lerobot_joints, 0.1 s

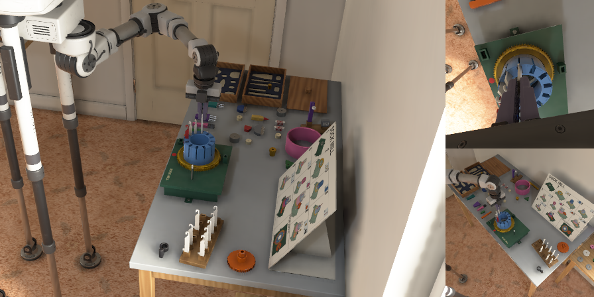R joints -66 94 85 121 84 92 34, 649 38 196, 0 -1 -100, 100 1 0, 4. Torso joints 673. Base. Camera 937 -1577 1272, -10 80 -59, 98 17 5
{"j1.pos": -66.4, "j2.pos": 93.6, "j3.pos": 84.7, "j4.pos": 121.4, "j5.pos": 83.9, "j6.pos": 92.3, "j7.pos": 33.8, "grip.pos": 3, "t1.pos": 672.6, "forward.pos": 0.0, "left.pos": 0.0, "turn_left.pos": 0.0}

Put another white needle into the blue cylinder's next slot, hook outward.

{"j1.pos": -66.4, "j2.pos": 93.3, "j3.pos": 85.3, "j4.pos": 121.5, "j5.pos": 84.5, "j6.pos": 91.9, "j7.pos": 33.8, "grip.pos": 0, "t1.pos": 672.6, "forward.pos": -0.1, "left.pos": 0.0, "turn_left.pos": 0.0}
